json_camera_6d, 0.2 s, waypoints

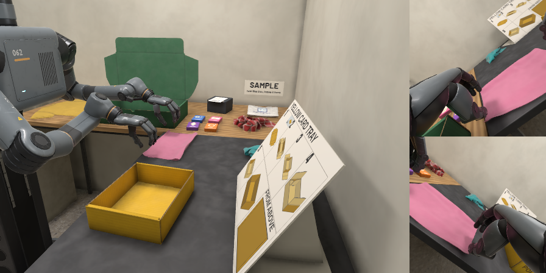R -217 20 1038, 36 89 26, 92 -30 -26, 37, tips 17 20 124, 26 74 124, 6 73 125, -15 73 121. L -158 -72 1248, 36 90 24, -90 26 35, 37, tips 17 -20 123, 26 -73 125, 6 -73 125, -15 -74 121. Base. Camera 444, 1 -93 -35
{"right": {"position": [-0.217, 0.020, 1.038], "rotation": [0.152, -0.338, 0.929, 0.919, -0.298, -0.259], "gripper": 0.037, "thumb": [0.017, 0.020, 0.124], "index": [0.026, 0.074, 0.124], "middle": [0.006, 0.073, 0.125], "ring": [-0.015, 0.073, 0.121]}, "left": {"position": [-0.158, -0.072, 1.248], "rotation": [-0.252, 0.338, -0.907, -0.899, 0.264, 0.348], "gripper": 0.037, "thumb": [0.017, -0.020, 0.123], "index": [0.026, -0.073, 0.125], "middle": [0.006, -0.073, 0.125], "ring": [-0.015, -0.074, 0.121]}, "base": [0.000, 0.000, 0.000]}

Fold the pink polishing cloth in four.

{"right": {"position": [-0.216, 0.007, 1.028], "rotation": [0.052, -0.343, 0.938, 0.948, -0.279, -0.154], "gripper": 0.037, "thumb": [0.017, 0.019, 0.123], "index": [0.026, 0.073, 0.125], "middle": [0.006, 0.073, 0.125], "ring": [-0.015, 0.074, 0.121]}, "left": {"position": [-0.155, -0.087, 1.226], "rotation": [-0.344, 0.328, -0.880, -0.895, 0.169, 0.413], "gripper": 0.038, "thumb": [0.017, -0.020, 0.123], "index": [0.026, -0.073, 0.125], "middle": [0.006, -0.073, 0.125], "ring": [-0.015, -0.074, 0.121]}, "base": [0.000, 0.000, 0.000]}
